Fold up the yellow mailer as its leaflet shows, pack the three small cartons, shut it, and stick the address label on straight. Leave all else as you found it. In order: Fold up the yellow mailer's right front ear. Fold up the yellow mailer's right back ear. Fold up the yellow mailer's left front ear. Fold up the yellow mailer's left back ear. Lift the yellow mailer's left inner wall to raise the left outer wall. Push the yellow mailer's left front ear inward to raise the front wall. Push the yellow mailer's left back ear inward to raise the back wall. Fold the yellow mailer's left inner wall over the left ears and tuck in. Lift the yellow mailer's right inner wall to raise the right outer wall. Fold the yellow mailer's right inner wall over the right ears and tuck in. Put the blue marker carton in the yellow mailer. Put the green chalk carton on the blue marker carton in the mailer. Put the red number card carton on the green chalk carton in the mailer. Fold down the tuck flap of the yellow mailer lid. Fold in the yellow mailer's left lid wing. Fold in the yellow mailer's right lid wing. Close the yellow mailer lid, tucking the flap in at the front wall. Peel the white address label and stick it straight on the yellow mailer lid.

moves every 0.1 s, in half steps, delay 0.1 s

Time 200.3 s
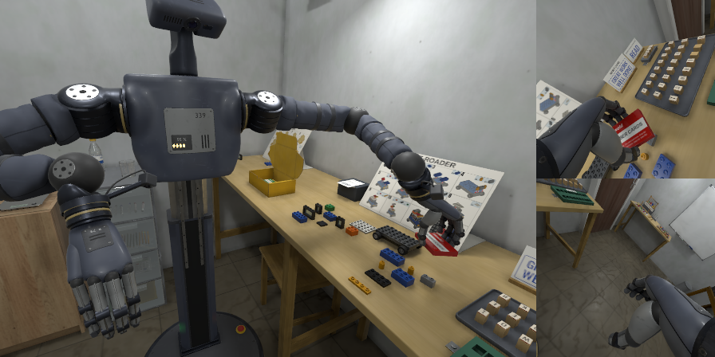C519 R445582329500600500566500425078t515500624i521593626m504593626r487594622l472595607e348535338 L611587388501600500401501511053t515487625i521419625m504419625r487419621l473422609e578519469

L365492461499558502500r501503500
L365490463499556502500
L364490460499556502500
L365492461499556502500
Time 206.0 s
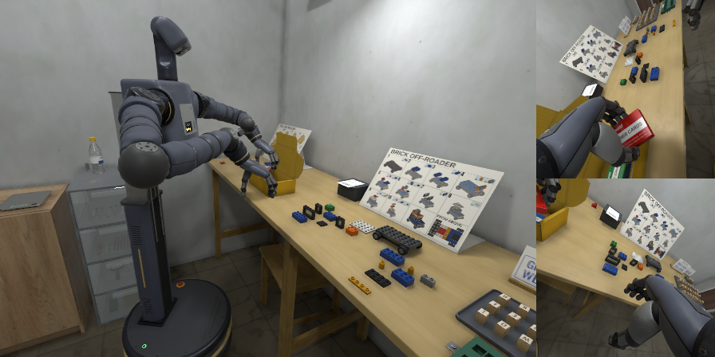C519 R496582455500600500597500526078t515500624i521593626m504593626r487594622l472595607e444536372 L500582535500600500406500535053t516487624i520419625m503419625r488419622l473422609e458533623

B504500580
Lt498485498i501508500m501505499 B504500577
B504500573
B504500567
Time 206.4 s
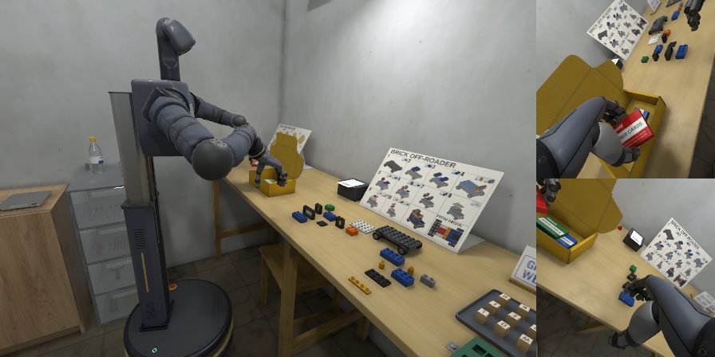C519 R506582481500600500588500548078t515500624i521593626m504593626r487594622l472595607e475536388 L490582559500600500401500512053t515487624i521419625m503419625r488419622l473422609e428533635

B503500561
B503499554
R499498497 B503499547
L501500498 B502499539
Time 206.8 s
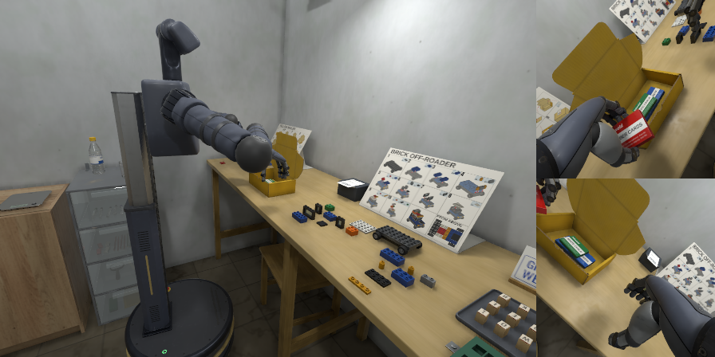C519 R509582502500600500577500563078t515500624i521593626m504593626r487594622l472595607e496536405 L478582576500600500400500493053t514487624i521419626m504419625r488419622l473422609e404533639

B501499531
R499500497 L501500498t501485498 B501499521
B501499511
R501500496 L501498496
